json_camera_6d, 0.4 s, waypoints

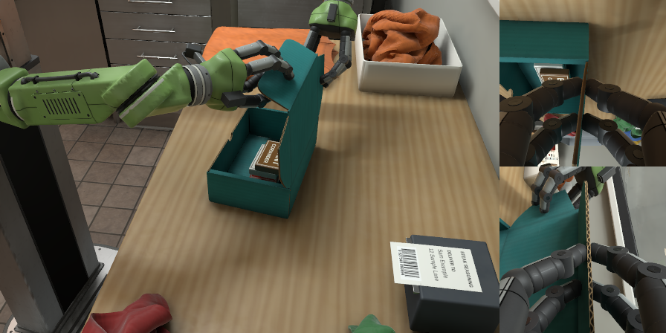R 49 -155 804, 80 -22 55, 27 -69 -67, 0, tips 19 -2 145, 18 10 147, -18 6 146, -18 -7 146. L 143 -174 965, -20 98 3, 95 20 -24, 0, tips 18 7 145, 18 -6 146, -18 -8 146, -18 4 146. Base. Camera 613, 0 -78 -63
{"right": {"position": [0.049, -0.155, 0.804], "rotation": [-0.532, -0.686, 0.496, 0.270, -0.693, -0.669], "gripper": 0.000, "thumb": [0.019, -0.002, 0.145], "index": [0.018, 0.010, 0.147], "middle": [-0.018, 0.006, 0.146], "ring": [-0.018, -0.007, 0.146]}, "left": {"position": [0.143, -0.174, 0.965], "rotation": [0.242, 0.020, 0.970, 0.949, 0.203, -0.241], "gripper": 0.000, "thumb": [0.018, 0.007, 0.145], "index": [0.018, -0.006, 0.146], "middle": [-0.018, -0.008, 0.146], "ring": [-0.018, 0.004, 0.146]}, "base": [0.000, 0.000, 0.000]}

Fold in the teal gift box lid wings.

{"right": {"position": [0.048, -0.137, 0.818], "rotation": [-0.552, -0.412, 0.725, -0.159, -0.801, -0.577], "gripper": 0.000, "thumb": [0.019, 0.018, 0.132], "index": [0.018, -0.028, 0.121], "middle": [-0.018, -0.029, 0.123], "ring": [-0.018, 0.030, 0.120]}, "left": {"position": [0.144, -0.173, 0.964], "rotation": [0.247, 0.010, 0.969, 0.949, 0.199, -0.244], "gripper": 0.000, "thumb": [0.018, -0.016, 0.131], "index": [0.018, 0.028, 0.122], "middle": [-0.018, 0.028, 0.122], "ring": [-0.018, -0.029, 0.122]}, "base": [0.000, 0.000, 0.000]}
